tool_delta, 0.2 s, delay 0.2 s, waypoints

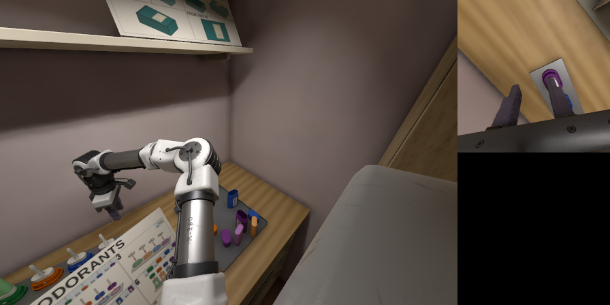R -419 488 382, -1 100 1, 35 1 -94, 38. Base. Head -42 31. Camera 650, 0 51 86, 100 0 0

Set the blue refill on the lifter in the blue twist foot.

R622462500500501507500 B500500500
